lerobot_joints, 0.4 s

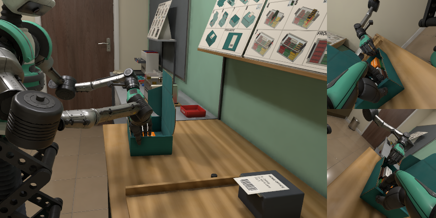R joints 60 60 -67 108 106 -45 -62, 463 -102 66, 15 23 -96, 4 97 24, 6, tips 15 36 125, 21 56 125, 4 57 125, -13 58 122, -28 54 110. L joints 33 35 -21 97 87 -83 -72, 481 131 68, 12 -25 -96, 10 97 -24, 6, tips 15 -34 124, 21 -54 125, 4 -55 125, -12 -55 122, -27 -52 109. Torso joints 217. Base. Camera 313 -1041 459, 24 93 -28, 97 -24 3
{"right_j1.pos": 59.5, "right_j2.pos": 59.9, "right_j3.pos": -67.0, "right_j4.pos": 107.8, "right_j5.pos": 106.4, "right_j6.pos": -45.2, "right_j7.pos": -61.9, "right_grip.pos": 6, "right_thumb_x.pos": 15.0, "right_thumb_y.pos": 36.1, "right_thumb_z.pos": 124.6, "right_index_x.pos": 21.0, "right_index_y.pos": 56.5, "right_index_z.pos": 125.2, "right_middle_x.pos": 3.9, "right_middle_y.pos": 57.0, "right_middle_z.pos": 125.0, "right_ring_x.pos": -12.8, "right_ring_y.pos": 57.7, "right_ring_z.pos": 121.7, "right_little_x.pos": -28.0, "right_little_y.pos": 54.2, "right_little_z.pos": 109.5, "left_j1.pos": 33.0, "left_j2.pos": 35.2, "left_j3.pos": -20.8, "left_j4.pos": 97.2, "left_j5.pos": 87.5, "left_j6.pos": -82.7, "left_j7.pos": -71.9, "left_grip.pos": 6, "left_thumb_x.pos": 15.1, "left_thumb_y.pos": -33.6, "left_thumb_z.pos": 124.3, "left_index_x.pos": 21.0, "left_index_y.pos": -54.3, "left_index_z.pos": 125.3, "left_middle_x.pos": 4.5, "left_middle_y.pos": -54.8, "left_middle_z.pos": 125.0, "left_ring_x.pos": -12.3, "left_ring_y.pos": -55.4, "left_ring_z.pos": 121.8, "left_little_x.pos": -27.4, "left_little_y.pos": -52.0, "left_little_z.pos": 109.1, "t1.pos": 217.0, "forward.pos": 0.0, "left.pos": 0.0, "turn_left.pos": 0.0}

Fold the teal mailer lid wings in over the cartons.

{"right_j1.pos": 59.4, "right_j2.pos": 59.0, "right_j3.pos": -65.0, "right_j4.pos": 103.2, "right_j5.pos": 111.7, "right_j6.pos": -51.0, "right_j7.pos": -70.2, "right_grip.pos": 0, "right_thumb_x.pos": 16.1, "right_thumb_y.pos": 50.0, "right_thumb_z.pos": 119.7, "right_index_x.pos": 20.1, "right_index_y.pos": 50.7, "right_index_z.pos": 122.5, "right_middle_x.pos": 4.2, "right_middle_y.pos": 53.6, "right_middle_z.pos": 123.4, "right_ring_x.pos": -12.4, "right_ring_y.pos": 54.4, "right_ring_z.pos": 120.4, "right_little_x.pos": -28.0, "right_little_y.pos": 54.2, "right_little_z.pos": 109.5, "left_j1.pos": 29.3, "left_j2.pos": 35.8, "left_j3.pos": -20.1, "left_j4.pos": 102.9, "left_j5.pos": 84.8, "left_j6.pos": -78.5, "left_j7.pos": -66.3, "left_grip.pos": 0, "left_thumb_x.pos": 16.1, "left_thumb_y.pos": -46.7, "left_thumb_z.pos": 120.3, "left_index_x.pos": 20.6, "left_index_y.pos": -49.5, "left_index_z.pos": 123.7, "left_middle_x.pos": 3.7, "left_middle_y.pos": -52.1, "left_middle_z.pos": 123.8, "left_ring_x.pos": -12.4, "left_ring_y.pos": -53.5, "left_ring_z.pos": 121.0, "left_little_x.pos": -27.0, "left_little_y.pos": -52.7, "left_little_z.pos": 109.0, "t1.pos": 217.0, "forward.pos": -0.1, "left.pos": 0.0, "turn_left.pos": 0.0}
